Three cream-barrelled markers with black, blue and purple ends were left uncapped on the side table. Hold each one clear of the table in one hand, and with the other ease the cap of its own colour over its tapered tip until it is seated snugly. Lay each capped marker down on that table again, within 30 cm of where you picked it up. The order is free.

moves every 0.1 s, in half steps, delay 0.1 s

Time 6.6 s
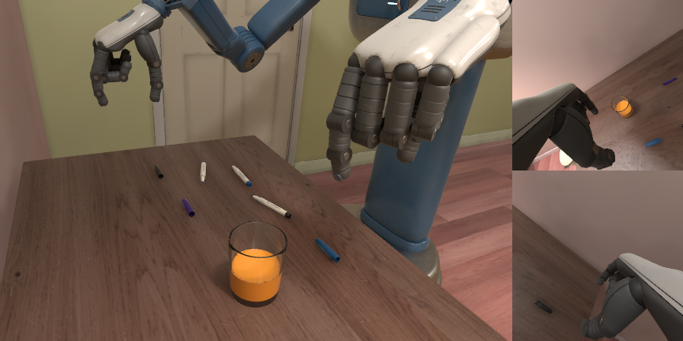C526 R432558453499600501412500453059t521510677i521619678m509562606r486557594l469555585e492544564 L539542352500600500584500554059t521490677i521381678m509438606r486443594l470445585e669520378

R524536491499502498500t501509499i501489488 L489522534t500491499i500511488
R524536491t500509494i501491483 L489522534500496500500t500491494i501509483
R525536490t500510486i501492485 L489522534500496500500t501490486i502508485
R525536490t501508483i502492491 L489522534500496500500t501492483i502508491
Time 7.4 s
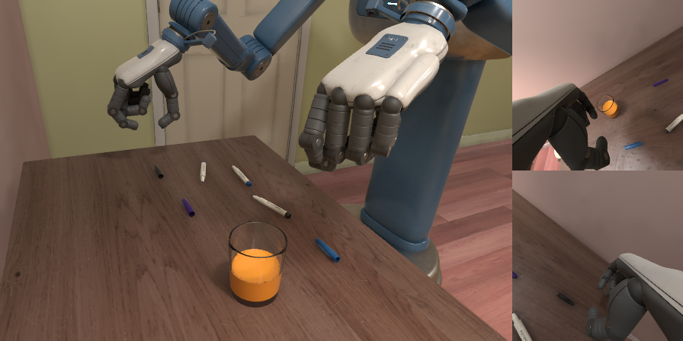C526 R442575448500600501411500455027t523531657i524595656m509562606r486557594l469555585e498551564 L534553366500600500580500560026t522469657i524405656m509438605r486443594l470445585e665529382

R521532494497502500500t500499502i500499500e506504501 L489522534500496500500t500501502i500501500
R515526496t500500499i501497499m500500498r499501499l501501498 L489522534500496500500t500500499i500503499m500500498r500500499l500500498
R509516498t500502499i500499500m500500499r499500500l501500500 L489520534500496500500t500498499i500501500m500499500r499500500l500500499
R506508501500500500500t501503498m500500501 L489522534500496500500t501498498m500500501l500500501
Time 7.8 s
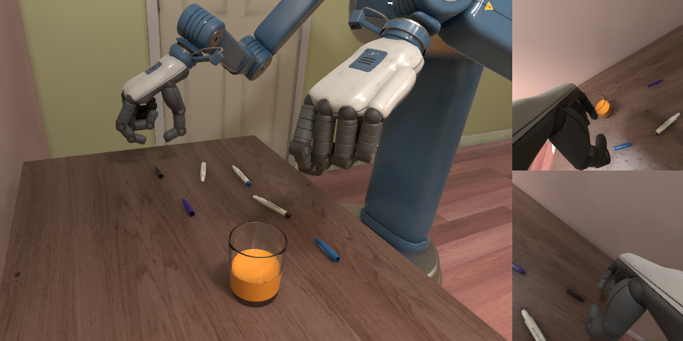C526 R446582446500600500410500456022t523534656i525593656m509562605r486557593l470556584e499551566 L531559373500600500578500562021t523466656i524407656m509438604r486443593l470445584e662534385

R501502502t501505499m500500501r500500501l500500501 L488522533500496500500t501496499r500500501l500500501
Rt500502499i500498499 L489524534500496500500i500502499
R501498502t500504499i500496498m500500497r500501498l500501498 L491522533500496500500t501496499i501504498m500500498r500499498l501500498
Rt500502501i500499500m500501500r501500500l501500500 L489524534500496500500t500498500i500501500m500499500r500499500l501500500
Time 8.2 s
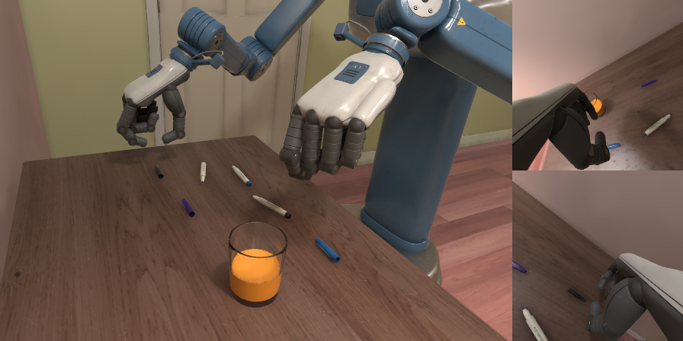C526 R446583446500600500410500456017t524539654i524592656m509561605r486557594l470556585e499552566 L528564380500600500576500565017t524461654i524408656m509439605r486443594l469445585e659540389

Rt500501500i500499500r501500500l501500500 L488522533500496500500i500501500
Rt500500501i500502501m500500502r500500501 L489524534500496500500t500499501i500498501m500500501r500500501l500500501
Rm500500501 L489522532497496500500i500499500
L491524533500496500500
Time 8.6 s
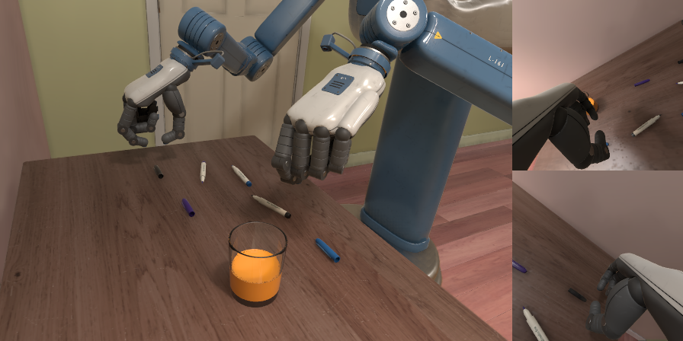C526 R446583446500600500410500456015t524540655i525592656m509562605r486557594l470556584e499552566 L526570386500600500574500567015t524459655i525408656m509438605r486443594l470445585e655545393

L491524533500496500500
L489524534500496500500
L489524532500496500500
L489526532500496500500
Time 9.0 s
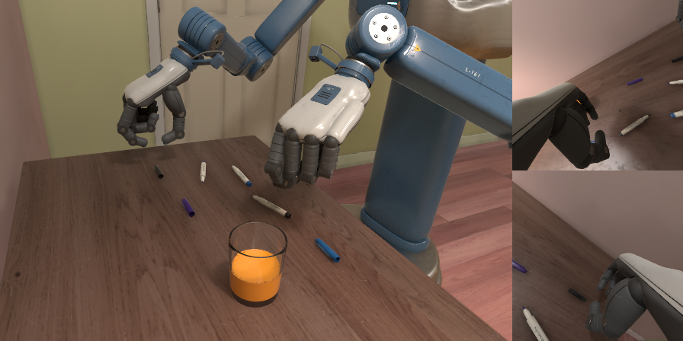C526 R446583446500600500410500456016t524540655i525593657m509562605r486557594l470556584e499552566 L523576393500600500572500570015t524459655i525408656m509438605r486443594l470445585e652550398

L491522527
L493518521500498500500
L496512514
L499508508
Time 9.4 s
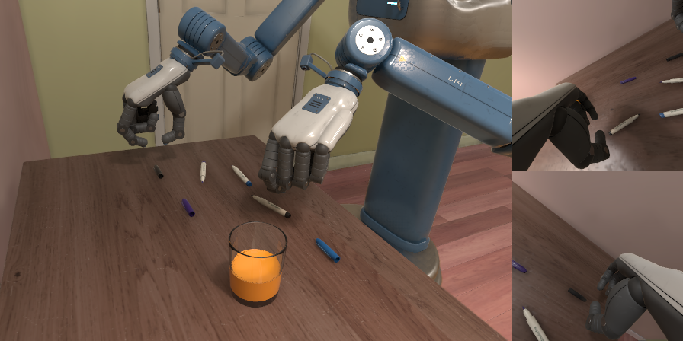C526 R446583446500600500410500456016t524540655i525593657m509562605r486557594l470556584e499552566 L521581398500600500570500571015t524459655i525408656m509438605r486443594l470445585e650554402

hold
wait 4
R501496504 L501496504
hold
R501496504 L503496503
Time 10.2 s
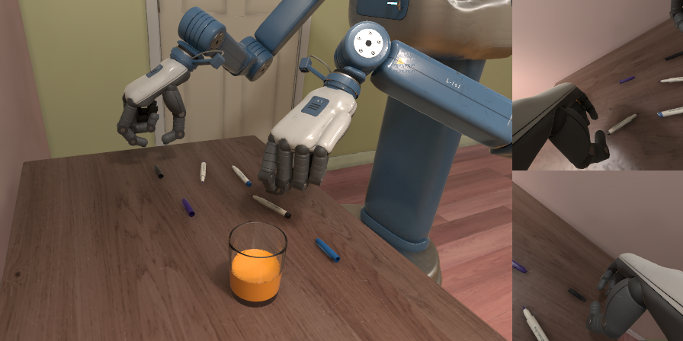C526 R446583446500600500410500456016t524540655i525593657m509562605r486557594l470556584e499552566 L521582398500600501570500571015t524459655i525408656m509438605r486443594l470445585e650554402

hold
hold
R507512492 L492512512
R512528483500502500500 L483530521
R517542476 L480546526e481518521
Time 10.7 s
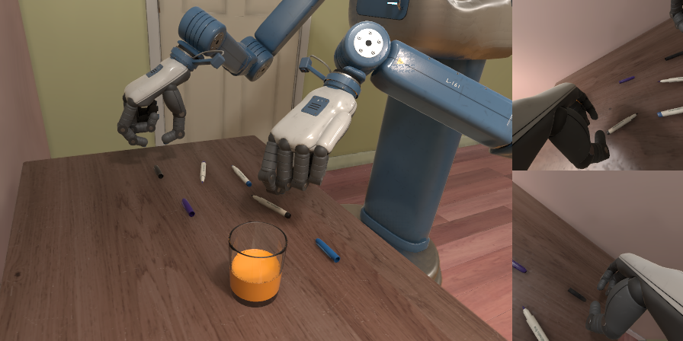C526 R446584445500600500410500456016t524540655i525593657m509562605r486557594l470556584e500552566 L521583399500600501570500571015t524459655i525408656m509438605r486443594l470445585e649555403

R514548476500502500500 L480552523498498501500e485518520
R510546484 L487546518
R507536492498502501500 L493536513
R504520499 L498522507
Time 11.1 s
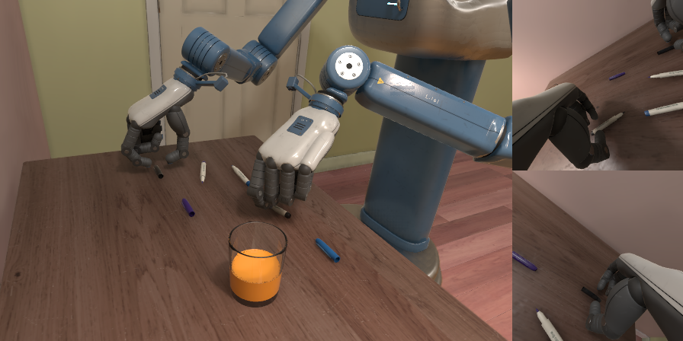C526 R449594440501600501410501457016t524540655i525593657m509562605r486557594l470556584e504554561 L517594403500600500569500572015t524459655i525408656m509438605r486443594l470445585e647559407

R504510502 L500512503
R501502502
L500498503
hold
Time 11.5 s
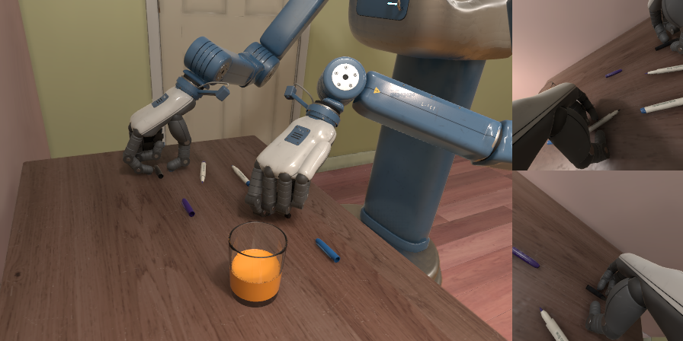C526 R450597440500600500409500458016t524540655i525592656m509562605r486557594l470556584e505555561 L516597404500600500569500572015t524459655i525408656m509438605r486443594l470445585e647560409

Ri499500500
R501500502
R501504502 L501502502
R500508503 L501506502
R503508503 L503506503
R503508503t500501500
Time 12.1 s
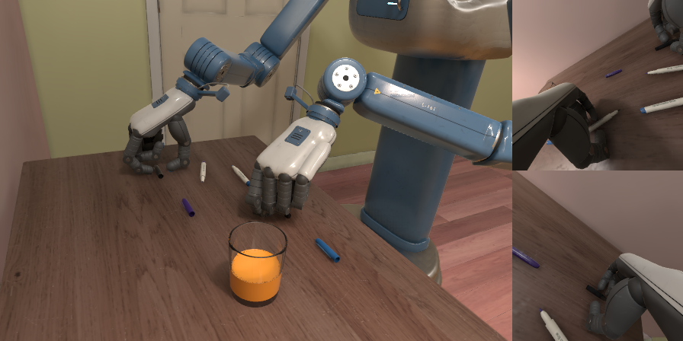C526 R449598440500600500409500458015t524540655i525592655m509562605r486557594l470556584e505555561 L516598404499600500569501572015t524459655i525408656m509438605r486443594l470445585e648560409

Ri499501502 Li499500501
hold
Rt500502500i499500502 L501504502t500499500
R503504503t500505500i500496501 L501496502t500495500i500504501
R503500503 L501490502
R503500503i500496501 L501490502i500505500
Rt500502500i500496501 Lt500498500i501505500
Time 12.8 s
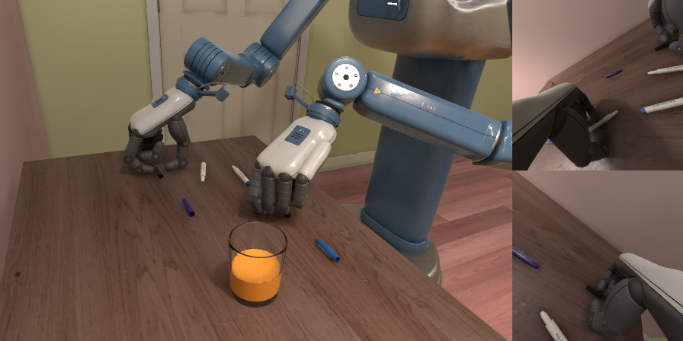C526 R449598440500600500409500458010t524545655i525589656m509562605r486557594l470556584e505556561 L516597404500600500569500572009t524455655i525410657m509439605r486443594l470445585e648560409

Rt500502500i500496501 Lt500498500i501505500
Rt500502500i500495500 Lt500498500i501505500
Rt500503500i500495500 Lt500497500i500505500
Rt500504500i500495500 Lt500496500i500505500
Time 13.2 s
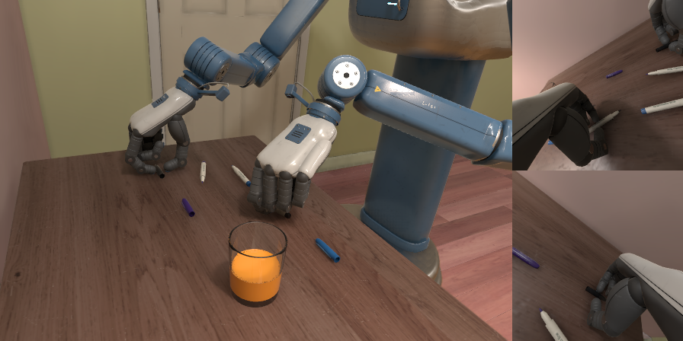C526 R449597440500600500409500458005t524547655i525585657m509562605r486557594l470556584e505555561 L516596404500600500569500572004t524453655i526416657m509439605r486443594l470445585e647560409

Rt500504500i500496501 Lt500496500i500505500
Rt500504500i500496501 Lt500496500i501506500
Rt500499499i500499500 L501502504t500496500i501506500
Rt500501498i500498498m500500499r500500499l500500499 L500506503t500500499i500501499
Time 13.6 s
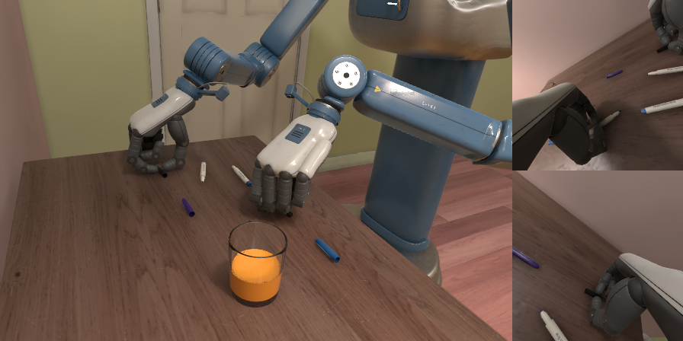C526 R449597440500600500409500458000t524551655i526581657m509562605r486557594l470556584e505555561 L516596404500600500569500572000t524448655i526421657m509439605r486443594l470445585e647560409

Ri501497498m500500496r500500496l500500497 L500508503t500498498i500503498m500500499r500500499l500500499
Rt501502499m500500495l500500496 Lt501495497i501504497m500500496r500500496l501500496
Rt500503500m500500495r500500496 L503502503t501496498i501503498m500500495
Ri500497499m500500495r500500496l501501496 Lm500500495r500500496l501499496
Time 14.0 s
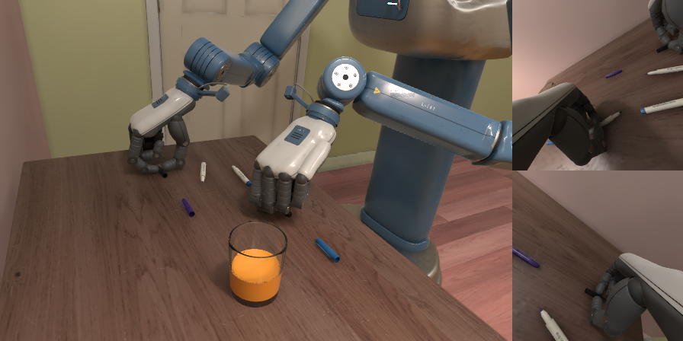C526 R449598440500600500409500458000t524551653i526580656m509562602r486557590l470556582e505555561 L516597404499600500569500572000t524449654i526423656m509439603r486443592l470445583e647560409

Rt500503499i500496499m500500496r500500496 L503500503m500500495r500500496l501499496
R501496502t501504499m500500496r500501496l501501497 L501492504t501495498i500504498m500500496r500500496
R500492503i501495498m500500496r500501496l500501497 L500482503m500500496r500499496l500499497
R500482503t500505499i501494498m500500496r499501496l500501497 L494462505495500504500t501494498i501505498m500500496r500499496l500499497
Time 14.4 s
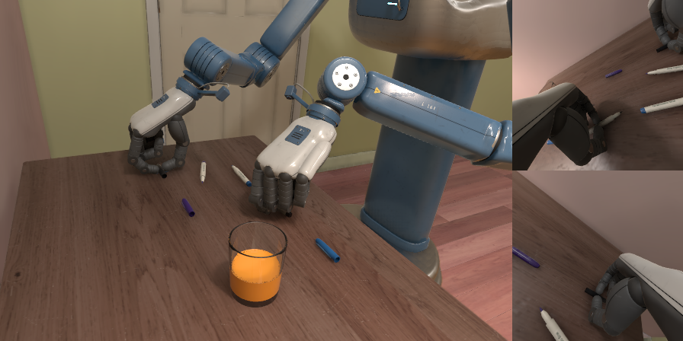C526 R450597440500600500409500458000t525552653i526579656m509562596r486557586l470557577e505555561 L516597404500600500569500572000t524448654i527422656m509438597r486443587l470443578e647560409

R501470504i501494497m500501496r499501497l500501497 L488444510493502508500m500500496r499499496l500499497
R502458506499498498500e484486500 L475430520487504516500m500499496r499499497l500499497e482498497
R502450509500496497500m500501497r500502498l500501498 L464422526480504523500e478502502
R503440513501494494500 L457426532477504526500m500498498r500498498l500499498e480508511
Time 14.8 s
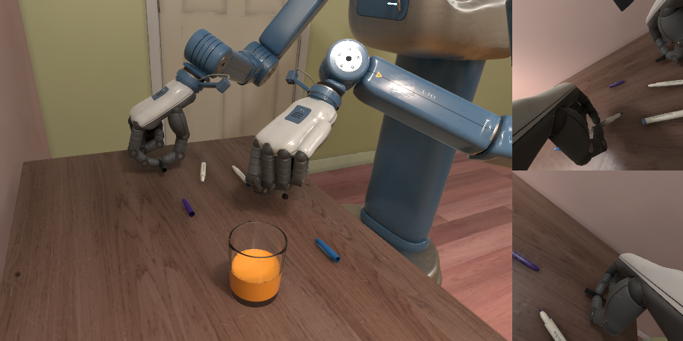C526 R450592440500600500410500457000t525553654i526579657m509563591r486558582l469558574e504554562 L513586406493600495570509571000t524448654i527422657m509438592r486442582l469442574e645559408

R505434519501492492500 L452436533477506529500e480512516
R505428522500488490500m500501500r499502499 L451444534475506530500e483514521
R509428524498486488500 L450450537475506530500m500500499r499498499e484516525
R513428528500486487500 L450454537477506532500e484518528
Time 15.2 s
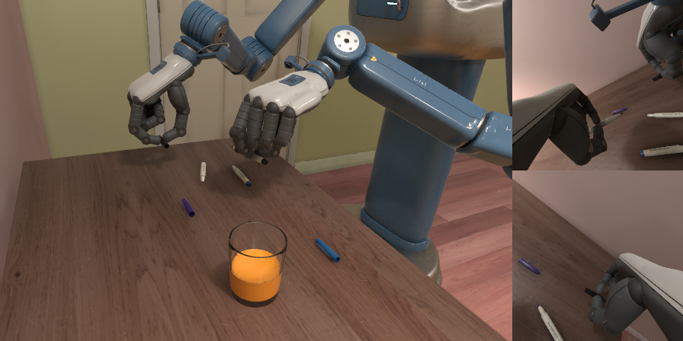C526 R451579443505600500413504452000t525553654i526579657m509563589r486560580l469559573e499551564 L501571411472594478568535564000t524448654i527422657m509436590r486440580l469441572e641562411

R515430529500484484500 L448460537477506532500e484518528
R519432523500482484500 L446464538477506532500e481518531
R522438521500482484500 L446466541477506532500e477518532
R523456510500486487500 L449474541480506526500e474518531
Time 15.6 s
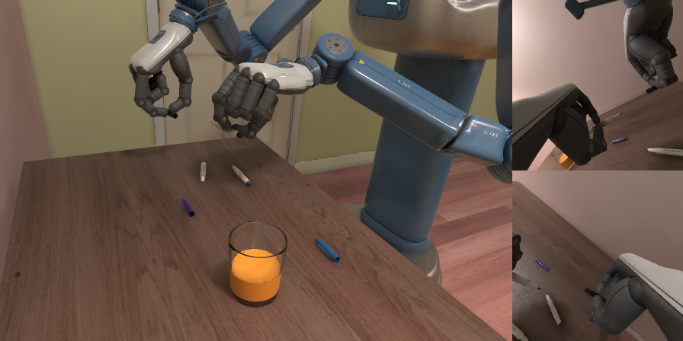C526 R455564449514599500420512442000t525553654i526579657m509564589r485561580l469559572e494547566 L489561418452580464560560553000t524448654i527422657m509436589r485439580l469441572e638565417

R520474499501490492500 L454480539483504521500e473514530
R515486496501496494500 L471490528490502513500e479508519
R507494497 L488496514e489504509
L498498504500502503500e496502501
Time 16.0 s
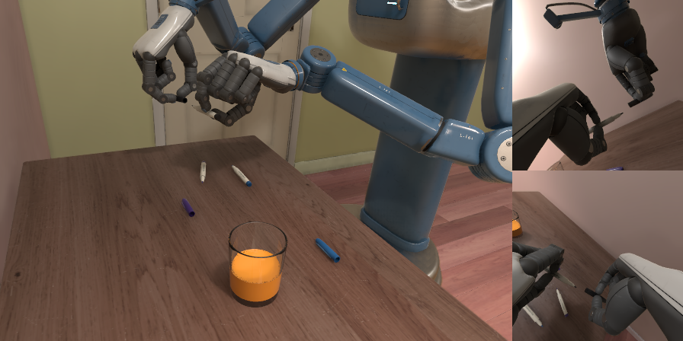C526 R459557450520598502425517436000t525553654i526579657m509564589r485561580l469559572e492545565 L478556425440567457551574544000t524448654i527422657m509436589r485439580l469441572e632569424

hold
hold
hold
R507500499503500500500
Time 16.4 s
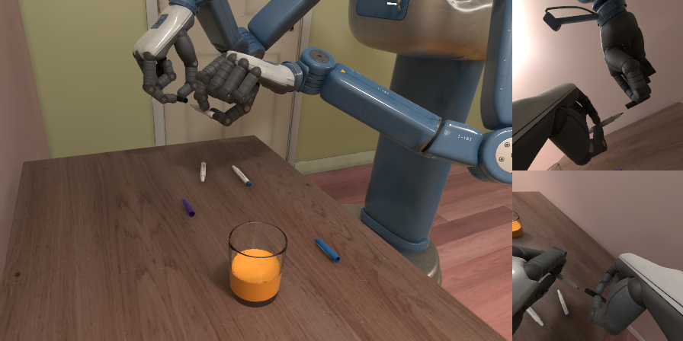C526 R459557449521598502425517436000t525553654i526579657m509564589r485561580l469559572e492545565 L478556425439567457551574544000t524448654i527422657m509436589r485439580l469441572e632569424

R513502497504502502500
R515504496504504505500 L501498502
R513502497504504505500
R513500494e497492493
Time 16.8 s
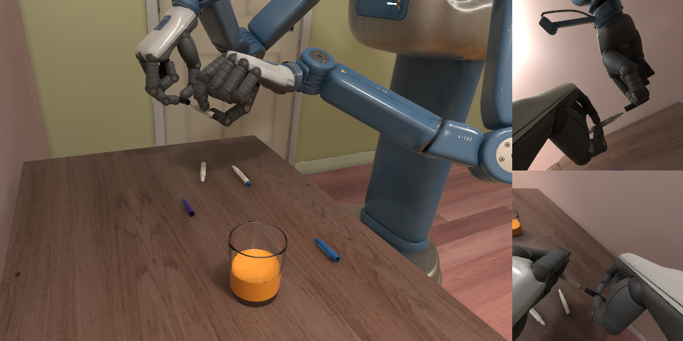C526 R461558449519598504424517438000t525553654i526579657m509564589r485561580l469559572e493545563 L478556425439567457551574544000t524448654i527422657m509436589r485439580l469441572e632569424

R509498492e490488498
Re492490499
hold
hold
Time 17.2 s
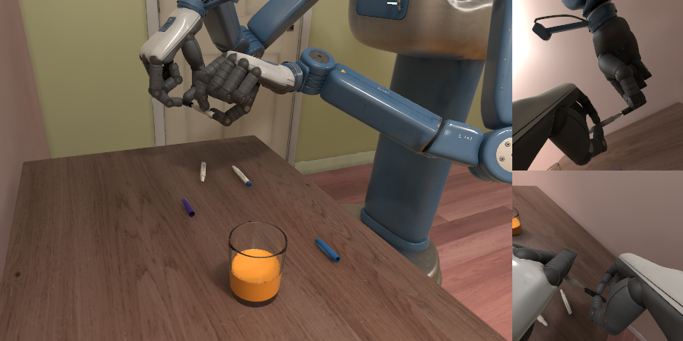C526 R463559447518598505423517439000t525553654i526579657m509564589r485561580l469559572e492544563 L478556425439567457551574544000t524448654i527422657m509436589r485439580l469441572e632569424

hold
R503498500
R502498499
R502498499
R503498497t500504499i501493496
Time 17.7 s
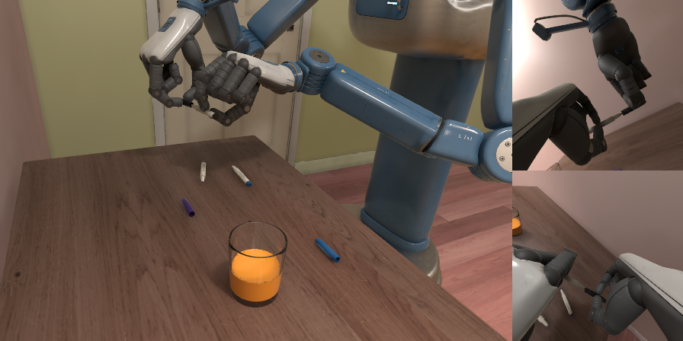C526 R463559447519598505423518438000t525553654i526579657m509564589r485561580l469559572e492544563 L478556425439567457551574544000t524448654i527422657m509436589r485439580l469441572e632569424

R506498498
R506496498
R505496496
R506498495
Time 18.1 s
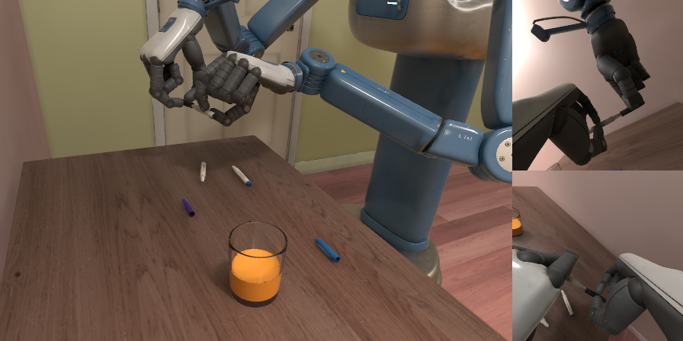C526 R464558446519598505423518438000t525553654i526579657m509564589r485561580l469559572e492544562 L478556425439567457551574544000t524448654i527422657m509436589r485439580l469441572e632569424

hold
R503498500
hold
hold
R502502499491502492500t501509496i503489493m500499502r500499501l501500501 Lt502489495i501510495m500500502r500501501l501500501
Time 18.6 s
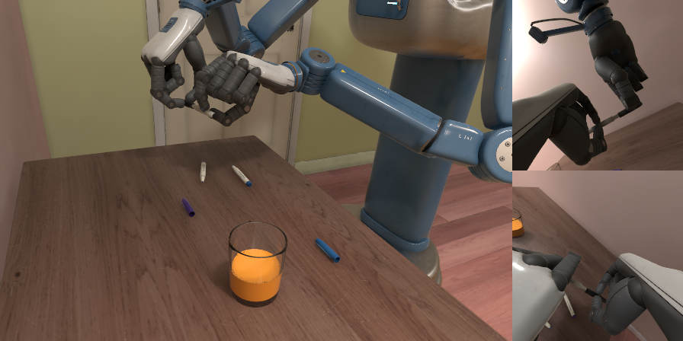C526 R464558445519598505423517438000t525553654i526579657m509564589r485561580l469559572e492544561 L478556425439567457551574544000t524448654i527422657m509436589r485439580l469441572e632569424

R502506493483502485500t502516493i504483489 Lt504483491i503516490
R504508489482500484500t502518491i504480487m500500501 Lt504480490i504519489m500500501
R505508491482500484500t502518491m500501499r500501499 Lt504479489r500499499
R507502492t502518491i505479486l500500499e503508510 Lm500500499
